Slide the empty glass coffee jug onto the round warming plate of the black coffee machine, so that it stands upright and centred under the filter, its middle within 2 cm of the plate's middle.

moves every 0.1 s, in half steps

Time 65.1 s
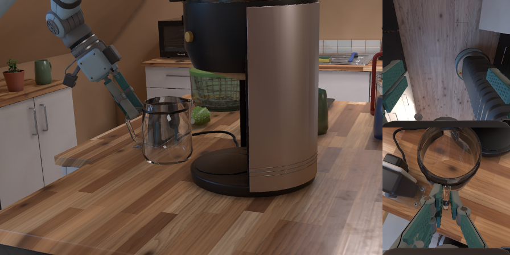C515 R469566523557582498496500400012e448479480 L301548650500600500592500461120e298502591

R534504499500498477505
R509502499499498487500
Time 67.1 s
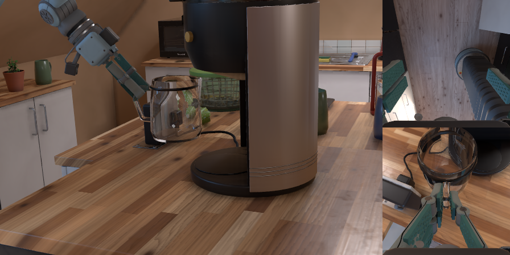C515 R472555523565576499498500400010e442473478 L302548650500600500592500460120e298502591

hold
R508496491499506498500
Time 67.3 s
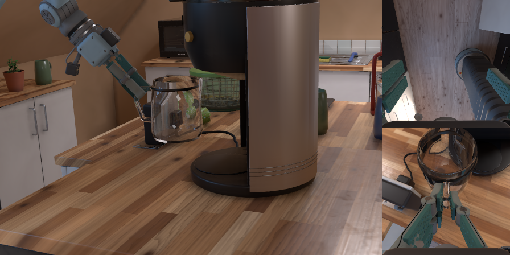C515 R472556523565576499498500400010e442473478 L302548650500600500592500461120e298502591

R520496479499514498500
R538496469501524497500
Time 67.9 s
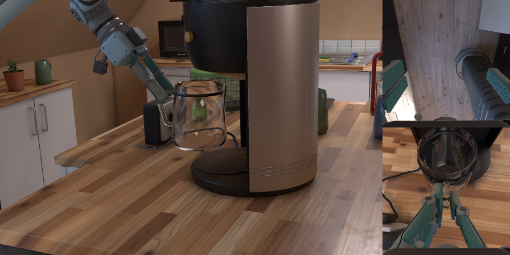C515 R487556511561577479468500405010e454489468 L302548650500600500592500460120e298502591

R563504450500534496500
R551504457498524497500
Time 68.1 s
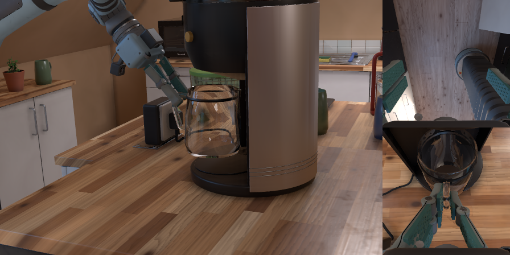C515 R493556507558577473458500409010e457496465 L302548650500600500592500460120e298502591

R539506464498514497500
R527508471
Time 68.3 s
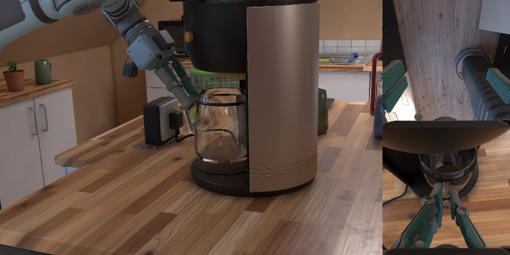C515 R499558502556577468450500413010e459503462 L302548650500600500592500461120e298502591

R514510480498502497500
R505512488
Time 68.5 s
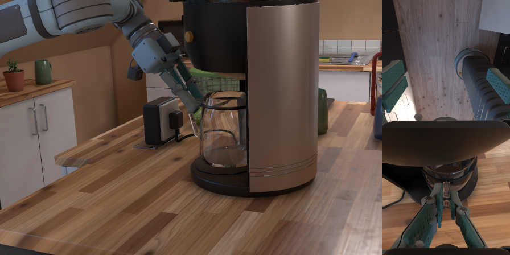C515 R501559500556576467450500414010e460509459 L302548650500600500592500461120e298502591

R500510496
R497506499
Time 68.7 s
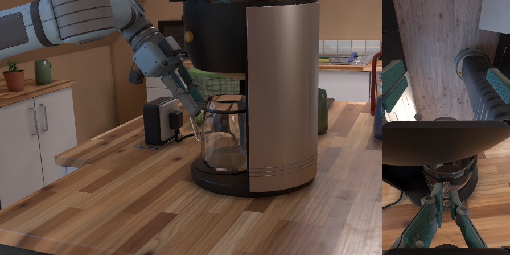C515 R502560499556576467450500414010e461512459 L302548650500600500592500461120e298502591

hold
hold
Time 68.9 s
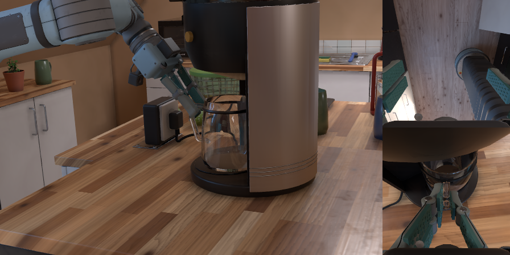C515 R501561499557575467450500414010e461513459 L302548650500600500592500461120e298502591

hold
R500500500500500500526
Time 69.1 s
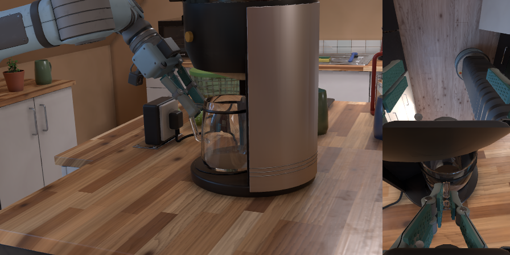C515 R501561499557575467449500414010e461513459 L302548650500600500592500461120e298502591

hold
hold
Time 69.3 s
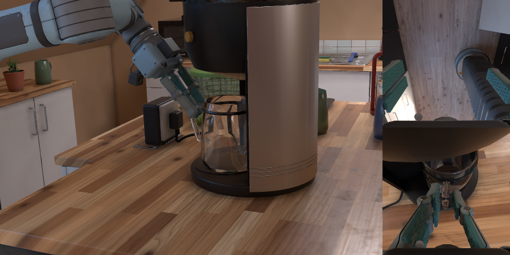C515 R501561499557575467449500414020e461512459 L302548650500600500592500461120e298502591

hold
R497498499
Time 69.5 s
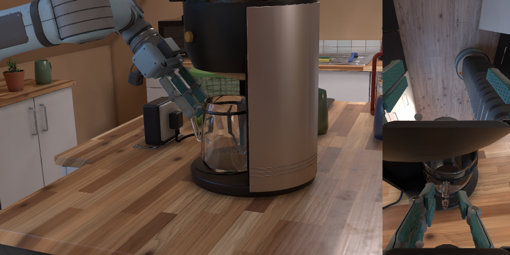C515 R501561499557575467449500414036e461512459 L302548650500600500592500461120e298502591

R490492503
R481482511500500500519
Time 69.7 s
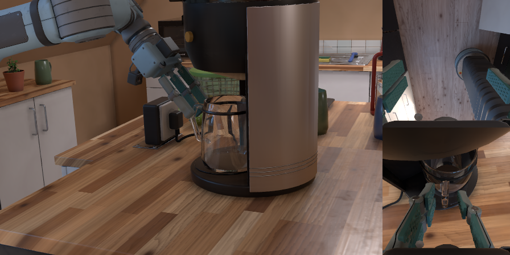C515 R501560500557575467449500414036e461511459 L302548650500600500592500461120e298502591

R467468519
R456456528501500502540
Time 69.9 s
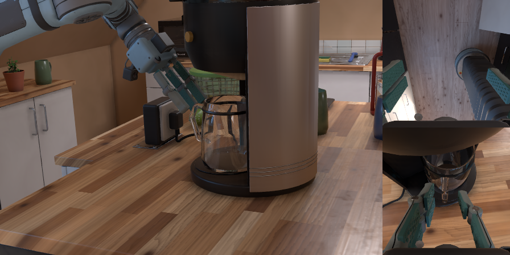C515 R499558501557575467449500414039e459501462 L302548650500600500592500460120e298502591

R449450532501500502537
R444448532501500502540
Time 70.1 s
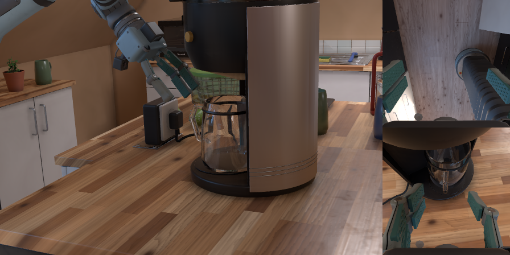C515 R492551505557575466449500414080e454489467 L302548650500600500592500461120e298502591

R448450530501500502527
R455456526501500502527
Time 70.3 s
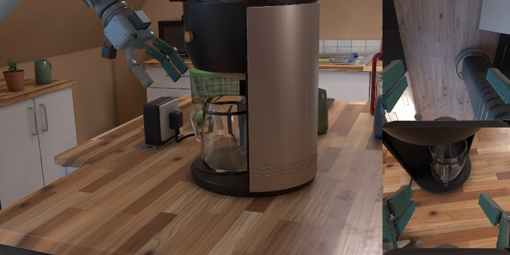C515 R487547507557575466449500414102e448479472 L302548651500600500592500461120e298502591

R467468519
R477478513
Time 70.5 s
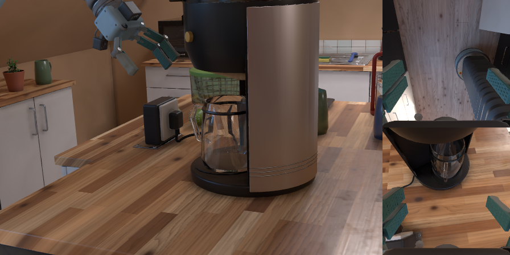C515 R483542510558574466449500414119e442473476 L302548651500600500592500461120e298502591

hold
R498498501
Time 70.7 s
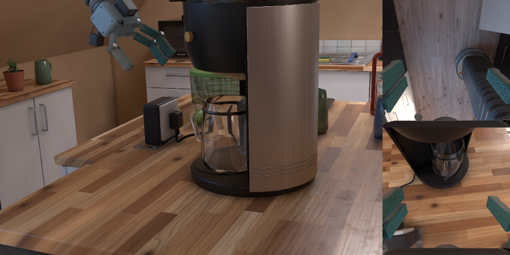C515 R481541511557575466449500414120e440471477 L302548651500600500592500461120e298502591

hold
hold
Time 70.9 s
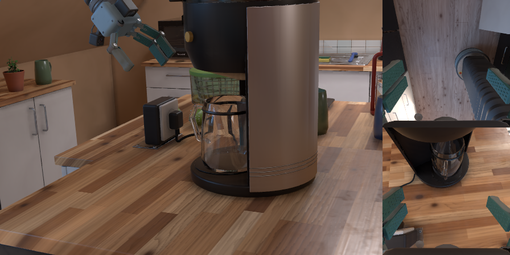C515 R481541511557575467449500414120e440471477 L302548650500600500592500460120e298502591

hold
hold
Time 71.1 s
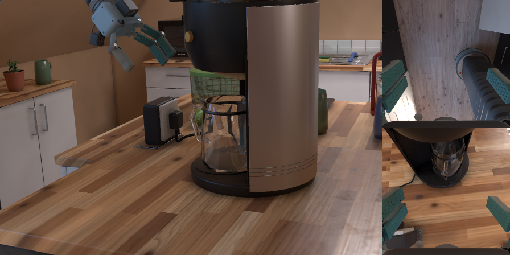C515 R481541511557575467449500414120e440471477 L302548650500600500592500460120e298502591

hold
hold
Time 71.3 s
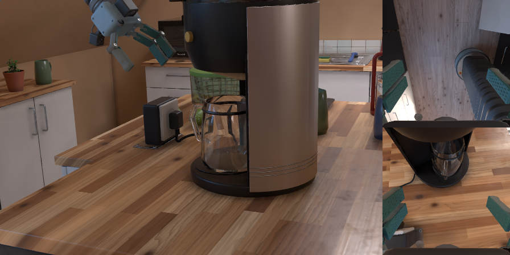C515 R481541511557575467449500414120e440471477 L302548650500600500592500461120e298502591

hold
hold
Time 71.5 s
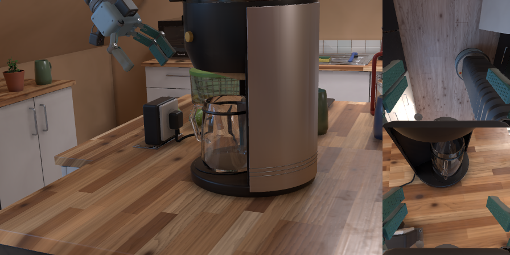C515 R481541511557575467449500414120e440471477 L302548650500600500592500461120e298502591

hold
hold
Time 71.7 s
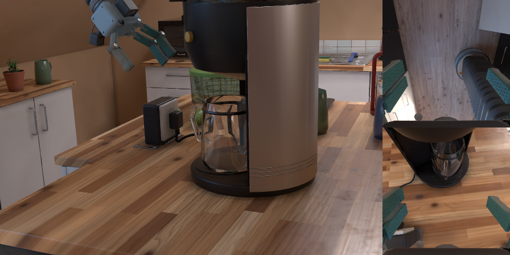C515 R481541511557575467449500414120e440471477 L302548650500600500592500461120e298502591

hold
hold
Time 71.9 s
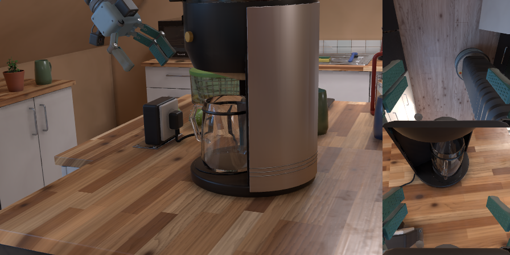C515 R481541511557575467449500414120e440471477 L302548650500600500592500461120e298502591

done
